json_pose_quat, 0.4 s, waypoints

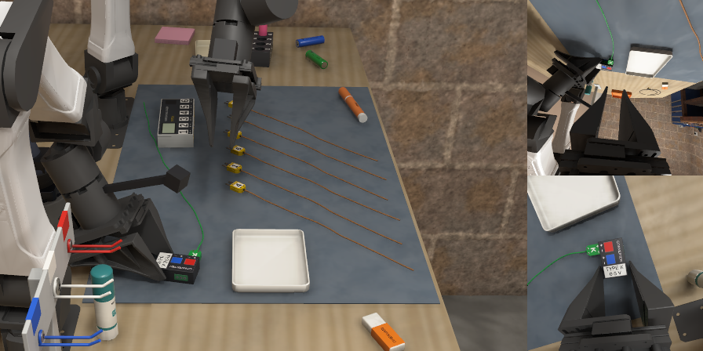R 192 -137 19, 43 -10 -90, -17 -98 3, 45. L 268 -15 137, -14 -64 -76, 98 -17 -3, 25. Camera 285 -967 656, 4 85 -52, 100 -3 3
{"right": {"position": [0.192, -0.137, 0.019], "rotation": [0.034, 0.971, -0.081, 0.222], "gripper": 0.045}, "left": {"position": [0.268, -0.015, 0.137], "rotation": [0.212, 0.716, 0.607, -0.274], "gripper": 0.025}}

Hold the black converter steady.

{"right": {"position": [0.192, -0.138, 0.021], "rotation": [0.038, 0.971, -0.080, 0.222], "gripper": 0.051}, "left": {"position": [0.268, -0.016, 0.137], "rotation": [0.213, 0.715, 0.607, -0.274]}}
